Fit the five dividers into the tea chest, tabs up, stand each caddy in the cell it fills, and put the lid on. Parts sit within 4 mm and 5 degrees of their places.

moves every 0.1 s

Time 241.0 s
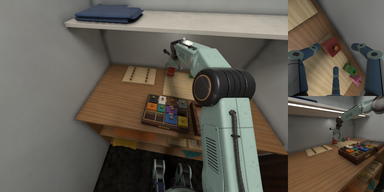C551 R562611418518581556594469514089t500448646i546527647m454526646e552548296

R502501510504502500500
R501500504502501500500
R500500501
hold
hold
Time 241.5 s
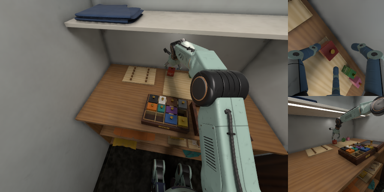C551 R562611421519579559595469511089t500448646i546527647m454526646e552550298

hold
R500501500t500501500i499499500m501500500
R502508504t500503500i497498500m504498500
R503516509t500509499i489494499m511494499
R503521510t500503500i496498500m504498500
R503521509t500510499i488493498m512493498
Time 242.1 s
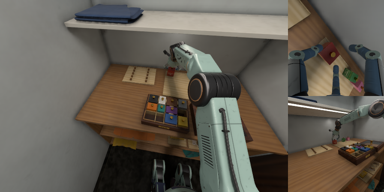C551 R563617424519579558594469511075t500454646i539523646m461522646e552555301

R502518507t500498501i503502501m496502501
R502514506
R501508503t500494501m493504501
R500502501
Rt500499500
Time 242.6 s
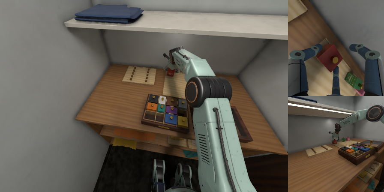C551 R564623426519579559594469511081t500451647i542524647m458524647e553560303

hold
Rt500511500m508495500
Rt500513500m509495500
Rm509495500
Rt500508499m507496500
Rt500509498m509494499
